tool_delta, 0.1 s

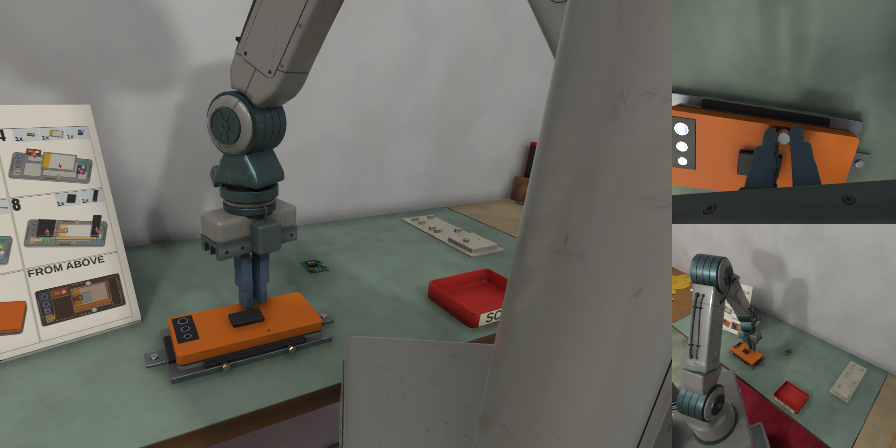R -96 284 489, 1 100 0, 74 -1 67, 10. Base. Camera 325, 2 34 94, 100 -5 0

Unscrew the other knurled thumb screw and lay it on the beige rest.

R502501502500501439490 B500500500
